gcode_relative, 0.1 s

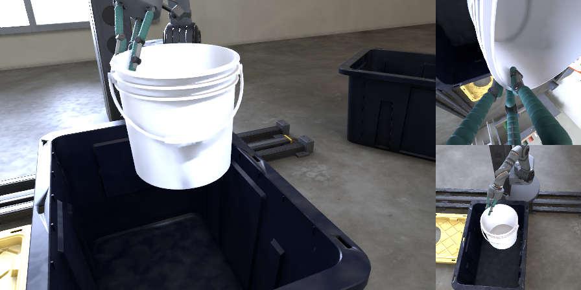R -133 -533 574, -36 -42 -83, 65 -75 11, 15. Camera -221 -1277 774, 32 83 -46, 93 -38 -2

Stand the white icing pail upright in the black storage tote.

G91 G1 X-1.6 Y-0.7 Z-0.9 A0.0 B0.0 C0.0 S1.1
